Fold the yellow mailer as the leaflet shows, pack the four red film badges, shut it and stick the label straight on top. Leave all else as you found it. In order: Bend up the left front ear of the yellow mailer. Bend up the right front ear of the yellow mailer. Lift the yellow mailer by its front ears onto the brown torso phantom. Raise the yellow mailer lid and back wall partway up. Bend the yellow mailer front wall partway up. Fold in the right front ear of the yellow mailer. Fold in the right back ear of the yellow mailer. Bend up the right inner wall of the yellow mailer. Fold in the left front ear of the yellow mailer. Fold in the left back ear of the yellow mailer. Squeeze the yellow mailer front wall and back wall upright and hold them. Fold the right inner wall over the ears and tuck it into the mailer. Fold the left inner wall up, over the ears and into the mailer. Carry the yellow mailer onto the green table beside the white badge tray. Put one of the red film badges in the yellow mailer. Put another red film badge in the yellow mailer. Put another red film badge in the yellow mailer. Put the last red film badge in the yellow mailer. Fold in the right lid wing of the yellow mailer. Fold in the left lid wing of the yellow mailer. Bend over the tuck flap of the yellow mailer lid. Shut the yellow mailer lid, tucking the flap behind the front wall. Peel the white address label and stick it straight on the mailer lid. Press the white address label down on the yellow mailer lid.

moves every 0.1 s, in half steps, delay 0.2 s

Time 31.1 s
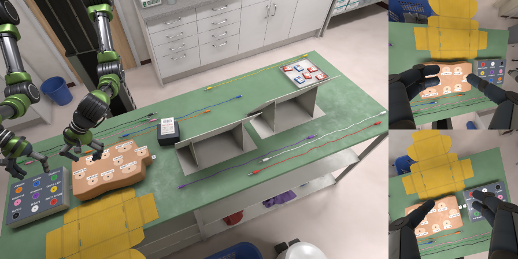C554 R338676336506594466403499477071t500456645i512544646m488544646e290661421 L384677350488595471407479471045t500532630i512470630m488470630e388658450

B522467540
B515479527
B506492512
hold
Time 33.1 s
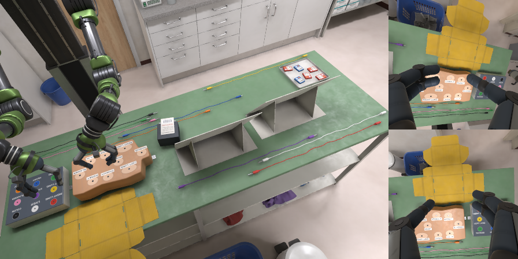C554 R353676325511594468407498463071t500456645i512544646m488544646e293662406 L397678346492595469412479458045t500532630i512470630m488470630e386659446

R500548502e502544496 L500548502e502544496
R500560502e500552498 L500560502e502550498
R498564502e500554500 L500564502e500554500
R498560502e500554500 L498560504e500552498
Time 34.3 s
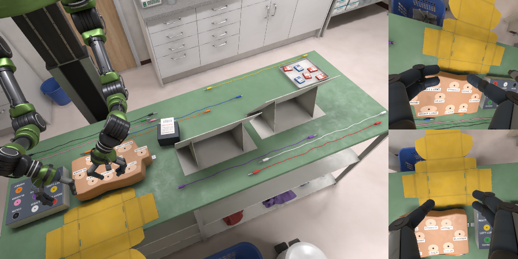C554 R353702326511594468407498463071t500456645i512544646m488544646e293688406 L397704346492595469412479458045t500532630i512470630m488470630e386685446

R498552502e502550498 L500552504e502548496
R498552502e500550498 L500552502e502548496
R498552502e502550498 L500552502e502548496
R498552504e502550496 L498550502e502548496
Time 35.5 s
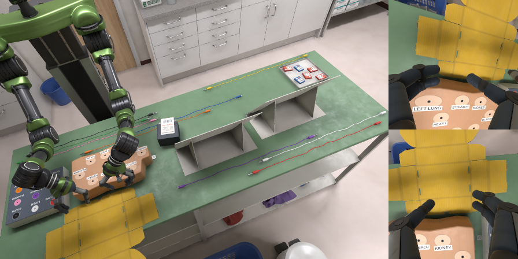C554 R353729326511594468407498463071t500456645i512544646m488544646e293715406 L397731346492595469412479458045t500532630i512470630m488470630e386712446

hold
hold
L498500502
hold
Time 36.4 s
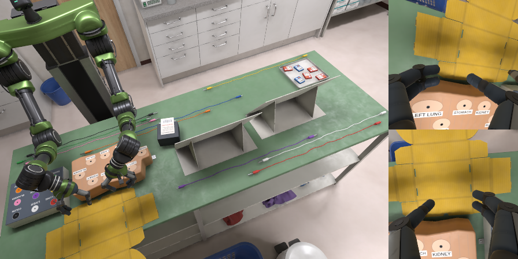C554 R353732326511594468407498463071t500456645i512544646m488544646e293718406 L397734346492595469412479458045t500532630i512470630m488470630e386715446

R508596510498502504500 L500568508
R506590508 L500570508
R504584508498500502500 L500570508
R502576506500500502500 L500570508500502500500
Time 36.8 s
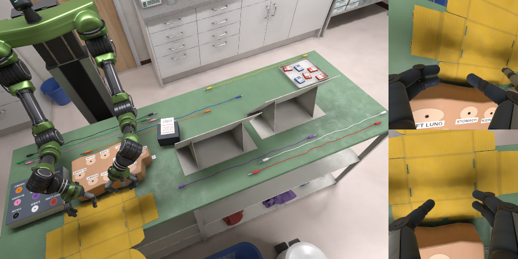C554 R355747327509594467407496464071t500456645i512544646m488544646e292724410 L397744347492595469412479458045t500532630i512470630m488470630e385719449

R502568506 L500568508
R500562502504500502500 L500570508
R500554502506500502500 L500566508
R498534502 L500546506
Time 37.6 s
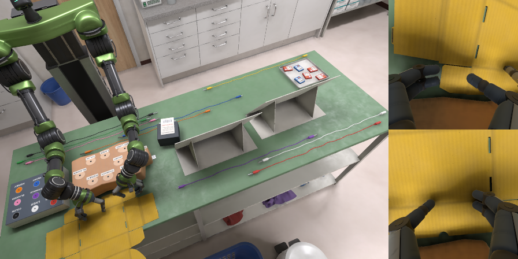C554 R356763327508595469407496464071t500456644i512544646m488544645e292725412 L397763349492595469411479459045t500532630i512470630m488470630e384723452

Rm500498501
Rt500498501
hold
L500500498
hold
Rt500498501m500497501
hold
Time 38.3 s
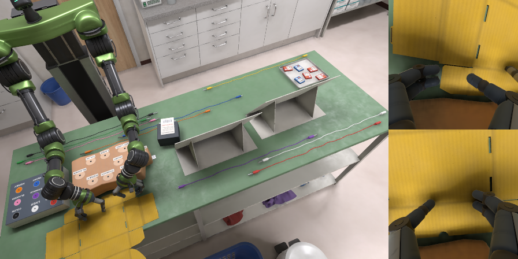C554 R356763327508595469407496464071t500456645i512544646m488544645e292725411 L397763348492595469411479458045t500532630i512470630m488470630e384723452

Rm500497502
Rt500497501
hold
L500506498
L500516498
L498518498
L494514498
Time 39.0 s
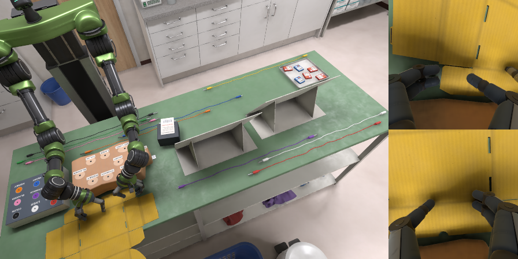C554 R355763327508595469407496464071t500456645i512544646m488544646e292725411 L397764348492595469411479459045t500532630i512470630m488470630e384723452

L490506496
Rt500497500m500498500 L484502494
L482500495
hold
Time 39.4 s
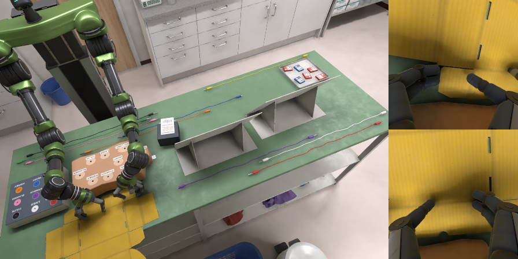C554 R355763327508595469407496464071t500456645i512544646m488544646e292725411 L396766348492595469411479458045t500532630i512470630m488469630e384723452

hold
Rm500497501 L494502498m500504500
Lm500505500
Lm500506499
L496502498498500502500m500507499
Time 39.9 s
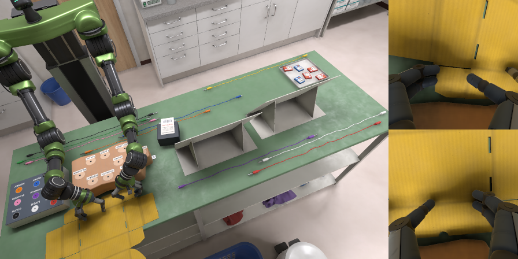C554 R356763327508595469407496464071t500456645i512544646m488544646e292725411 L395765347492595469411480458047t500532630i512470630m488465631e383723452

Rt500496500 L496494498494500514500m500508499
L496486498489500528500m500509499
L496476500483504540500m500510498
Rm500497501 L494468500479506545500m500512497
L488456498481506541500m500513497
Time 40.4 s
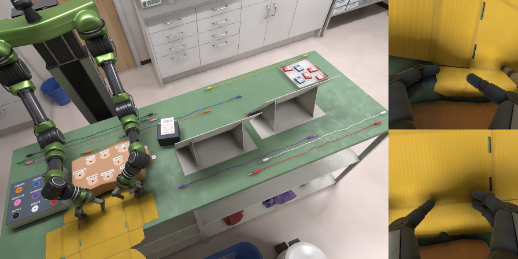C554 R356763327508595469407496464071t500456645i512544646m488544646e292725411 L395764347481592465414467460048t500532630i512470630m488464632e386723453

Rm500496501 L480448493485504534500m500515496
L466444487489502526500m500516496
Rt500495501 L454450483491500522500m500516496
Rm500494500 L443466480493500518500m500515498
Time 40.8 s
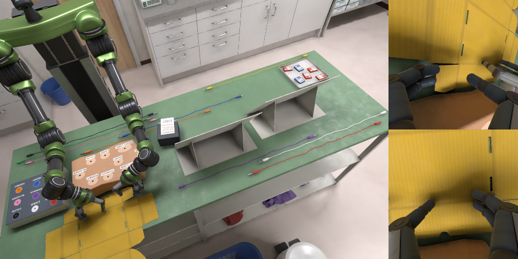C554 R356763327507595469407495464071t500457644i512544646m488545646e292725411 L394755347463583458422448466047t500532630i512470630m488466629e389722453

L437486478494500514500m500508501
Rt500495501 L435498476496500512500m500500503
L437504478496500510500m500495505
L454504483m500491505
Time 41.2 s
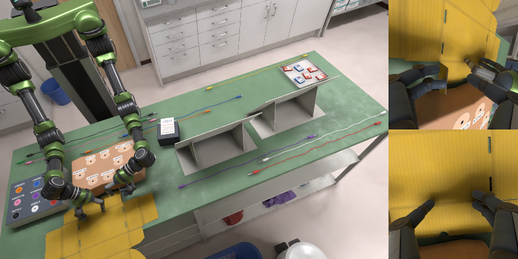C554 R355763327508595469407496463072t500455645i512544646m488543646e292725411 L384750343456578456426441468038t500532630i512470630m488483626e386722452

L474504491m500492504
L512506506500500500500m500492503
L544508517502500496500m500493502
Rt500497500 L571502526504500490500m500494501
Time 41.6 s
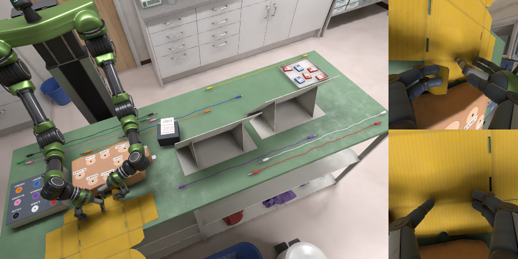C554 R355763327508595469407496463072t500455645i512544646m488543646e292725411 L379751341454576455428438469043t500532630i512470630m488473631e384723452

Rm500496501 L579492530506500486500
L575462528507500480500m500499499
L563438524509500476500m500501499
Rm500495501 L542442517507498480500
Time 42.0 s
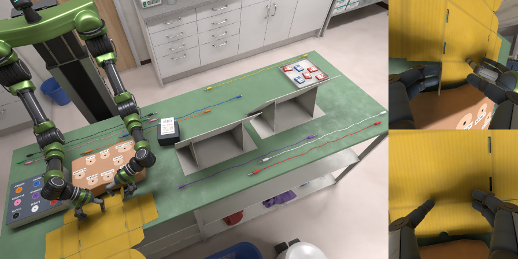C554 R355763327508595469407496463071t500455645i512544646m488544646e292725411 L391750346460581457424444467046t500532630i512470630m488468632e389722453

Lm500501499
hold
hold
hold
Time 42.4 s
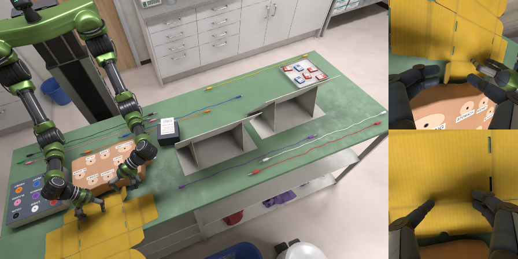C554 R355763327508595469407496464071t500455645i512544646m488544646e292725411 L396743348467585459419452465045t500532630i512470630m488469631e390721453

R498498504504500500500t500495501i500501500m500496501 Lt500504504i500496504m500496504
R494478502506500498500i500501501m500497502 L494500496502502498500t500512514i500487515m500487515
R474464497510500492500t500495502 L467498483504502484500t500510513i500489514m500489514
R446452488512502486500t500499500m500499501 L431494466509502466500t500506509
R399454479513506480500t500503500m500502500 L384490443514502444500t500503504i500498503m500498503
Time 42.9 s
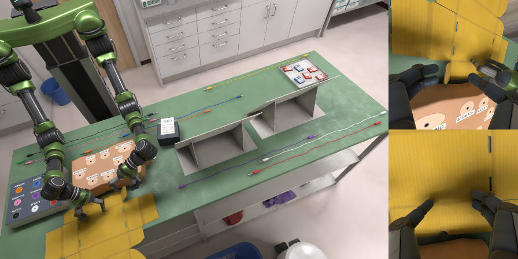C554 R355762327508595471407497463075t500451646i512545646m488542647e291725410 L396744347468586460419453465062t500540638i512461640m488460640e390720452

R365462470513508478500m500503499 L356488426518502429500
R353472464513510478500m500503499 L364494432516502432500m500500501
R365480466513508480500 L394506449510500446500
R403488477510506486500 L435540472503500464500
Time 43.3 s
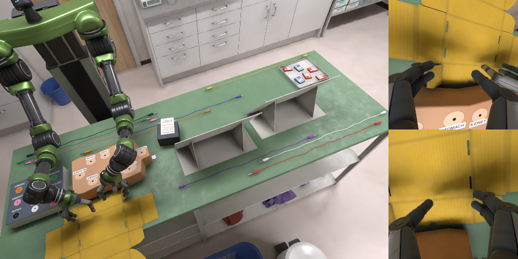C554 R339755323518596478406510466074t500453646i512545647m488543647e280726407 L379743338495595468408483464071t500544645i512456646m488456646e374715442

R444498488506504490500 L464572487499500478500
R474514495 L482592497
R488530498 L492596500
R492548500500500498500 L496586500502500500500
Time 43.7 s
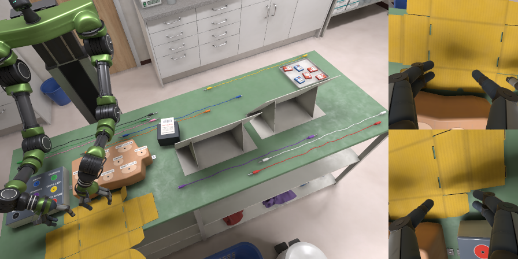C554 R324753319526595482406520470074t500453646i512545647m488545647e273727405 L368750332515594471407504463071t500545645i512456646m488457646e366714440

R494558500 L498568502504500502500
R496546502 L500542502
hold
hold
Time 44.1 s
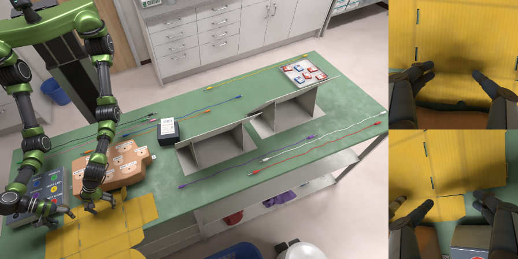C554 R322761319527595482407521471074t500453646i512545647m488544646e272728406 L367763332516595472407504464071t500544645i512456646m488456646e365714440

Rm500503501
hold
Rm500504502
Rt500507493i500492490m500493489 Lt500501501
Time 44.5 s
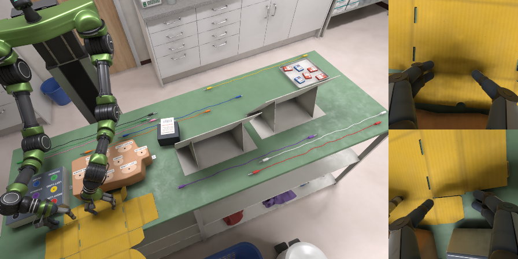C554 R322761319526595481407520470073t500453646i512545647m488543646e272728406 L367763332515595471407504464071t500544645i512456646m488456646e366713440

Rt500511487i500488485m500489485
Rt500512485i500489486m500489487 Lt500502501
R502500500t500505497i500501500m500500501 Lm500502501
Rt500510497i500495499m500495499
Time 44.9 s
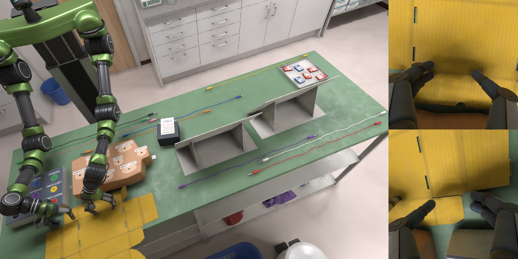C554 R322763319526595482407520471054t500462637i512534636m488533635e272728407 L367763332515595472407504464071t500544645i512456646m488456646e366713440

Rt500501499i500500499m500500499
Rt500508495i500492495m500493495 Lm500502501
Rt500513493i500489495m500490496
Rt500518489i500486492m500486493
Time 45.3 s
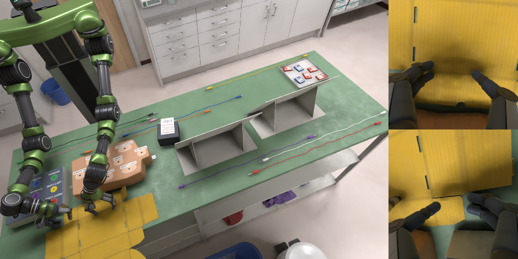C554 R322763319527595482407521471044t500470632i512531633m488530633e272728407 L367763332515595472407504464071t500544645i512456646m488456646e366713440

Rt500494500i500504500m500504500 Lt500503500
Ri500509502
hold
Lm500502501
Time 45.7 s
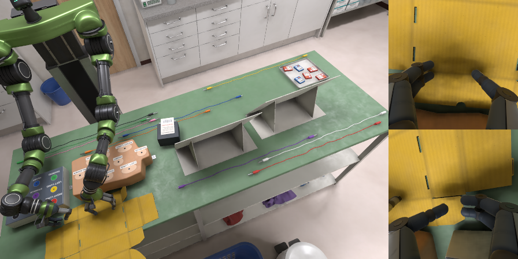C554 R322763319527595482407521471028t500478627i512524629m488523629e272728407 L367763332515595472407504464071t500544645i512456646m488456646e366713440

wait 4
Lm500502502
R502500500 Lt500503501
hold
L500520506502500500500
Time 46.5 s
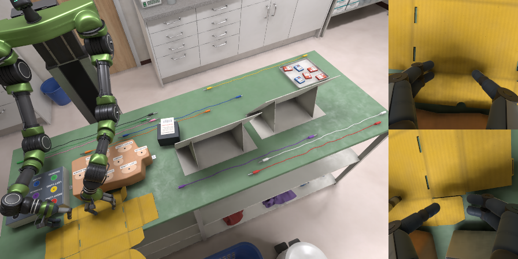C554 R322763319527595482407521471044t500469630i512531631m488530631e272728407 L367763332515595472407504464071t500545645i512456646m488457646e366713440

R502500500 Lm500502501
hold
R502500500
hold
R502506500
R504514502 Lm500501500
R506518504
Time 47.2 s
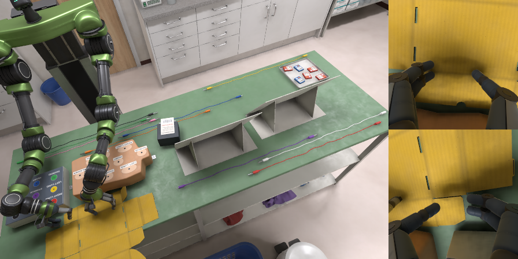C554 R323763319527595482407521471044t500469630i512531631m488530631e272728406 L367763332516595472407505464071t500545645i512456646m488457647e365713440

R508514504
R510506506
R516502508
R516500508
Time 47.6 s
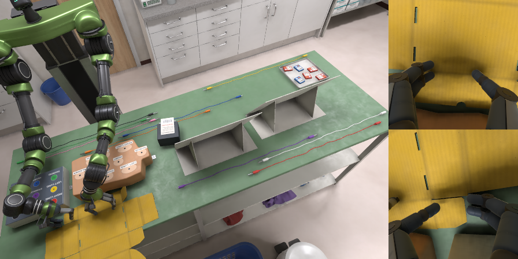C554 R324766319527595482407521471044t500469630i512531631m488530631e272728407 L367763332515595472407504464071t500545645i512456646m488457646e366713440

R514500506
Lt500503500
hold
R504502502m500495499 Lm500502500
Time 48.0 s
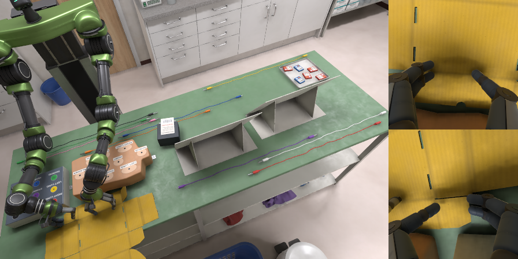C554 R325765320526595482407520471046t500469630i512531631m488534631e273729407 L367763332515595472407504464071t500544645i512456646m488456646e366713440

hold
R504500502502500498500m500494499
R504494502506500488500m500493499 L500520506
R504488502509500476500m500492499
R504482502513498466500
R504476504513496462500m500490498
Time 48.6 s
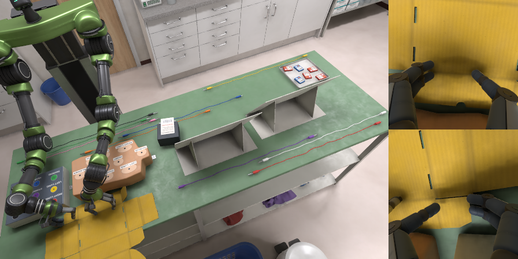C554 R325765320529594484407524471047t500469630i512531631m488535631e272728407 L367763332515595472407504464071t500544645i512456646m488456646e366713440

R506468504513496462500m500488497
R510462506511496464500m500487497 Lt500504500m500503501
R518456509509496470500m500485496
R526452511507498476500m500484496 Lt500505501
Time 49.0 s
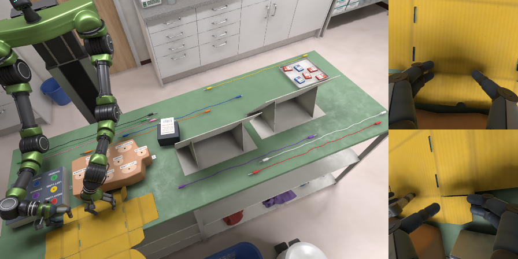C554 R325761320548587491415543472048t500469630i512531631m488537632e268727405 L367763332515595472407504464071t500544645i512456646m488455646e366713440

R536456515507500482500m500484496 Lm500505501
R542466517506500486500m500486498 Lt500506501
R534482515506500490500 Lm500506501
R520494509m500499503
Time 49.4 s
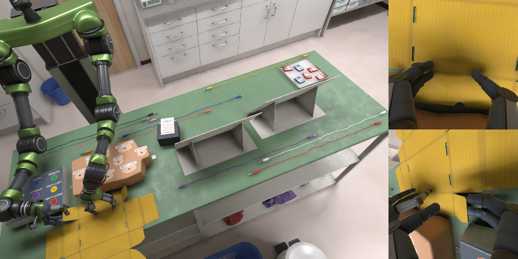C554 R329753321558581495421555472041t500469630i512531631m488524626e269726404 L367763332515595472407504464071t500543645i512456646m488455646e366713440

Rm500504505
Rm500507506 Lm500505500
Rm500510506
Rm500512506
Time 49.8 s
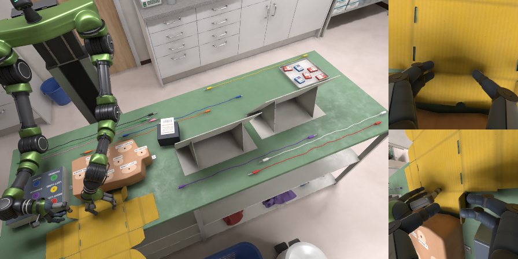C554 R332750323561579496423558473038t500469630i512531631m488518626e269726404 L368763332516595472407505464071t500545645i512456646m488456646e366713440

Rm500514506
Rm500515507
Rm500515507
Rm500515507 Lt500505500
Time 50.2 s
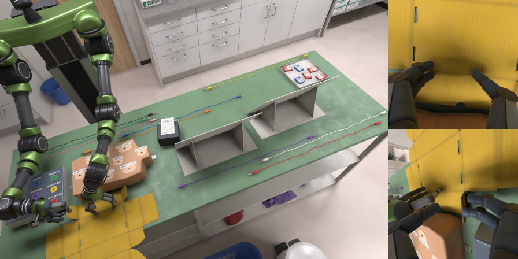C554 R332750323561579496423558473041t500469630i512531631m488524627e269726404 L368763332515595472407504464071t500545645i512456646m488456646e366713440

Rm500514506
Lm500506500
R508512504m500511506
hold
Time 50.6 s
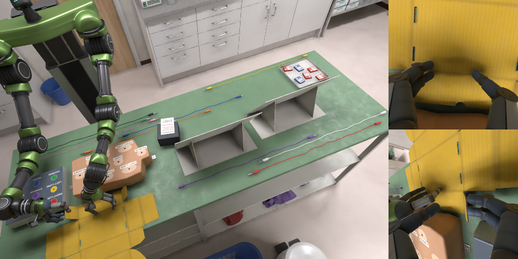C554 R331749322561580496423558473045t500469630i512531631m488532629e269726404 L368763332516595472407504464071t500544645i512456646m488456646e366713440

Rm500506507
Rm500503506 Lm500507500
Rm500500506
Rm500498505 Lt500506500
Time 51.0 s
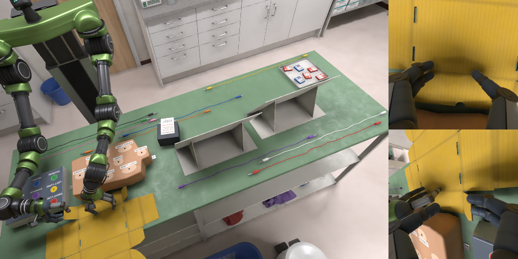C554 R331749322560580496422557473048t500469630i512531631m488538631e269726404 L368763332516595472407504464071t500544645i512456646m488456646e366713440

Rm500496505
Rm500496505 Lm500507500
Rm500496504 Lt500507501
Rm500498504
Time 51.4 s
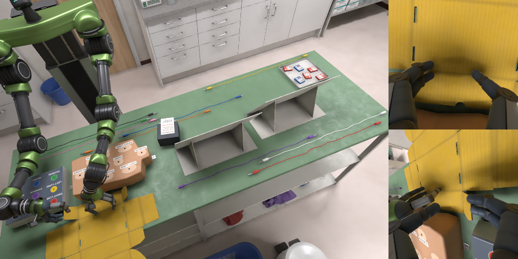C554 R331749322560580496422557473047t500469630i512531631m488535631e269726404 L368763332516595472407504464071t500544645i512456646m488456646e366713440

hold
Rm500505505
Rm500508505
Rm500510505
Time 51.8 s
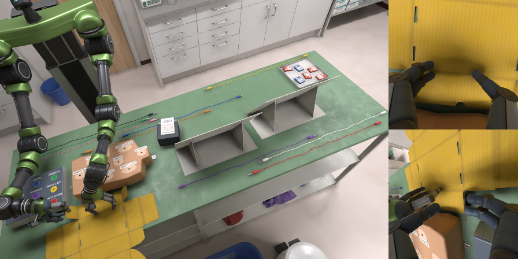C554 R331749323560580496423557473041t500469630i512531631m488524630e269726404 L368763332515595471407504464071t500545645i512456646m488458646e366713440

Rt500504500i500496500m500500504 Lt500507501i500499501m500503502
R506520504t500505500i500495500m500496502 Lt500508501
R504524504t500505500i500495500 Lm500502502
R502528504500498500500t500505500i500495500m500497502
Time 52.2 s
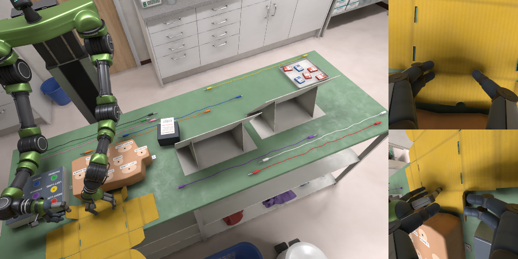C554 R332749323560580496423558473038t500471630i512529631m488522629e269726404 L368763332515595472407504464072t500545645i512456646m488457646e366713440

R500530506t500505500i500495500m500498503 Lm500501501
R500532506502496500500t500505500i500495500m500500505
R500528506t500505500i500495500m500504503 L498520504m500500501
R498520502502496500500t500505500i500495500 L500508504502500502500
